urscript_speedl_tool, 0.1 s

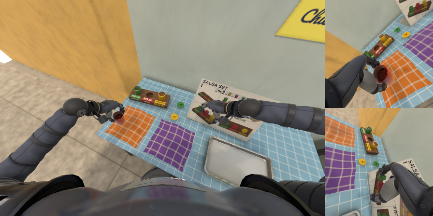R 250 516 306, 0 100 1, -50 -1 86, 66, tips 15 6 125, 24 87 126, 6 87 125, -10 40 66, -21 39 60. L -248 517 308, 0 100 0, -50 0 -87, 48, tips 15 -14 124, 24 -78 125, 7 -75 125, -10 -42 56, -22 -42 51. Base. Head 0 55. Camera 719, 0 82 57, 100 0 0

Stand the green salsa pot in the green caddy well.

speedl(in_tool([0.000, 0.000, 0.000, 0.00, 0.00, 0.00]), a=5) # right
rq_move(80) # right
set_thumb([0.000, 0.000, 0.000]) # right
set_index([0.000, 0.000, 0.000]) # right
set_middle([0.000, 0.000, 0.000]) # right
set_ring([0.000, 0.000, 0.000]) # right
set_little([0.000, 0.000, 0.000]) # right
speedl(in_tool([0.000, 0.000, 0.000, 0.00, 0.00, 0.00]), a=5) # left
rq_move(168) # left
set_thumb([0.000, 0.000, 0.000]) # left
set_index([0.000, 0.000, 0.000]) # left
set_middle([0.000, 0.000, 0.000]) # left
set_ring([0.000, 0.000, 0.000]) # left
set_little([0.000, 0.000, 0.000]) # left
set_base([0.000, 0.000, -0.58])
set_head([0.00, 0.00])
